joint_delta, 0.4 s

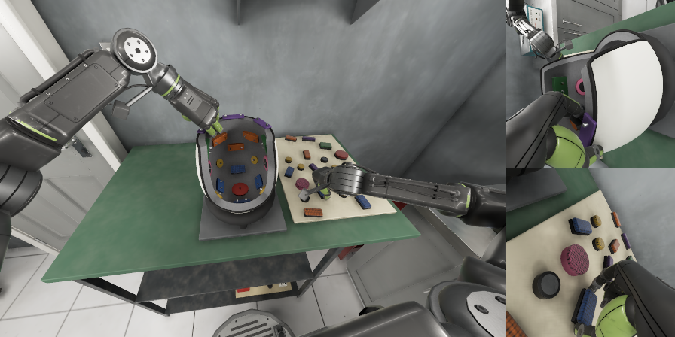R joints 63 77 -78 129 33 -77 57, 429 -363 27, 2 -34 -94, 100 -5 4, 27, tips 15 19 124, 17 79 125, 6 44 69, -10 40 62, -21 40 55. L joints 97 19 -69 73 105 -81 -90, 557 -3 258, 58 -19 -79, 63 73 28, 15, tips 15 -32 124, 22 -62 125, 6 -62 125, -10 -43 56, -22 -42 51. Torso joints 436. Base. Camera 105 -21 506, 71 -18 -68, -24 -97 0

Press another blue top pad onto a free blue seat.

R521508521511535482479487t504512499i499481498m500500495r500501496l500501497 L499499499505500501502486t508449466i498527487m498522489r500501500l500500500 B500500500
